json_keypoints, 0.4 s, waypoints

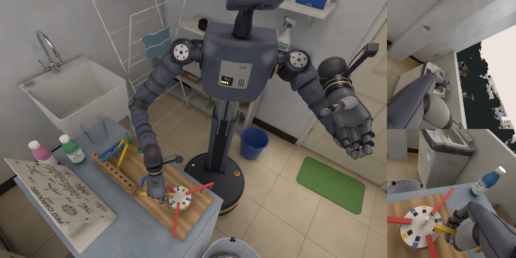R 525 -205 124, -18 8 -98, 96 22 -16, 6, tips 14 37 124, 23 58 126, 6 58 125, -10 43 56, -22 42 51. L 515 246 657, 85 -52 4, -50 -80 33, 96, tips 15 12 123, 21 -106 124, 4 -106 125, -13 -107 122, -28 -104 102. Base. Camera 877 -25 1003, -64 -12 -76, -21 98 2
{"right": {"points": [547.3, -214.6, 241.5, 512.5, -208.1, 126.1, 537.9, -202.2, 121.8], "thumb": [14.4, 36.5, 124.4], "index": [23.4, 57.6, 125.6], "middle": [6.2, 58.2, 125.3], "ring": [-10.5, 43.4, 55.5], "little": [-22.1, 41.7, 50.6]}, "left": {"points": [412.5, 308.5, 652.4, 486.0, 199.9, 676.2, 544.0, 292.6, 637.4], "thumb": [15.0, 12.0, 123.1], "index": [21.1, -105.6, 124.2], "middle": [4.0, -106.2, 125.3], "ring": [-12.6, -106.9, 121.5], "little": [-28.2, -104.4, 102.2]}, "base": [0.0, 0.0, 0.000]}

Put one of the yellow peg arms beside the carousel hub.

{"right": {"points": [547.9, -214.3, 231.7, 516.8, -207.0, 115.6, 536.2, -203.1, 112.4], "thumb": [17.6, 60.0, 114.8], "index": [21.8, 45.2, 120.9], "middle": [5.9, 47.8, 120.5], "ring": [-10.2, 42.8, 55.6], "little": [-21.5, 41.3, 51.0]}, "left": {"points": [413.0, 308.8, 652.1, 486.5, 200.2, 675.9, 544.5, 292.9, 637.1]}, "base": [0.1, 0.0, 0.000]}
